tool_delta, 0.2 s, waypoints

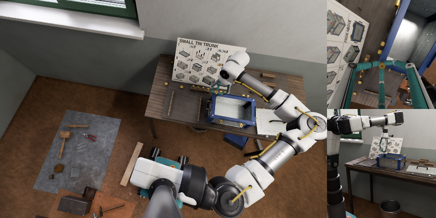R 325 897 463, -3 100 -1, -36 -2 -93, 14, tips 0 -11 199, 12 8 199, -13 8 200. Base. Camera 1050, 0 93 36, 100 0 0

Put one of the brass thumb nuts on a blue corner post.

R499500503499500468486t499511496i484491493m520489491 B500500500
